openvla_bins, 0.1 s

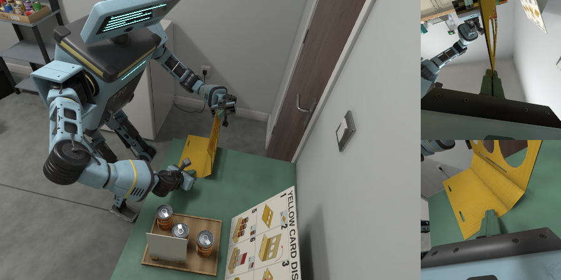R -73 136 1103, 43 -7 90, 82 44 -36, 0. L 33 -101 1136, -29 39 -87, 93 -12 -36, 1. Base. Camera 1723, 8 -70 -71

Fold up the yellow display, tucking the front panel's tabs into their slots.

128 128 128 128 128 128 5 122 128 129 125 139 117 0 128 128 128
